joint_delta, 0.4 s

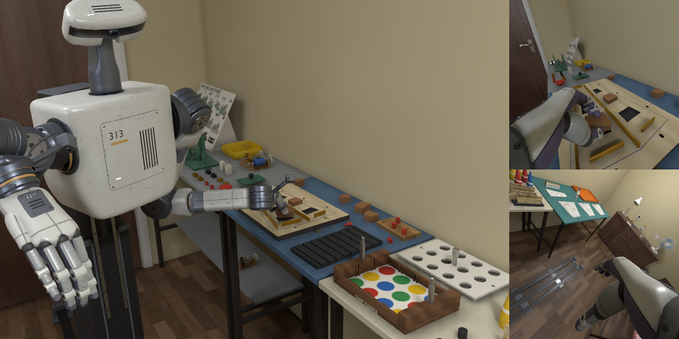R joints 36 80 -7 126 -103 90 -143, 445 -368 369, 0 0 -100, 100 0 0, 96, tips 15 -12 123, 21 106 124, 4 106 125, -13 107 122, -28 104 102. L joints -33 -2 31 127 -48 -95 123, 129 551 58, 11 62 -78, 82 -49 -28, 22, tips 15 -27 124, 23 -58 123, 7 -70 126, -10 -43 56, -22 -41 51. Torso joints 726. Base. Camera 1075 -665 751, -62 71 -34, 76 65 -5

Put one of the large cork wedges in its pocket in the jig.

R498500501500500499500500 L490512477482485494545485t499486497i500500500m499513496r500500500l501501500 B500500500
